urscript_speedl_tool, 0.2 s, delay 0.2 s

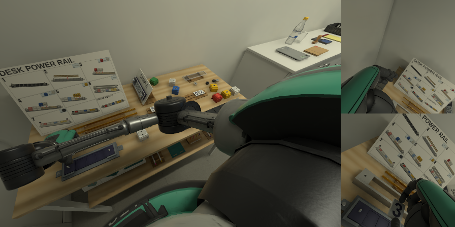R -339 432 172, -2 100 8, -46 -8 88, 19, tips 17 23 107, 17 69 108, 6 45 62, -10 43 56, -22 42 51. L -477 55 37, 43 57 70, 90 -26 -34, 96, tips 15 12 123, 21 -106 124, 4 -106 125, -13 -107 122, -28 -104 102. Base. Head -34 49. Camera 539, 2 77 63, 100 -3 0

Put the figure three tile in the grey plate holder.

speedl(in_tool([0.000, 0.000, 0.000, 0.00, 0.00, 0.00]), a=5) # right
rq_move(244) # right
set_thumb([0.000, 0.000, 0.000]) # right
set_index([0.000, 0.000, 0.000]) # right
set_middle([0.000, 0.000, 0.000]) # right
set_ring([0.000, 0.000, 0.000]) # right
set_little([0.000, 0.000, 0.000]) # right
speedl(in_tool([0.000, 0.000, 0.000, 0.00, 0.00, 0.00]), a=5) # left
rq_move(0) # left
set_thumb([0.000, 0.000, 0.000]) # left
set_index([0.000, 0.000, 0.000]) # left
set_middle([0.000, 0.000, 0.000]) # left
set_ring([0.000, 0.000, 0.000]) # left
set_little([0.000, 0.000, 0.000]) # left
set_base([0.002, 0.009, -0.01])
set_head([0.00, 0.00])
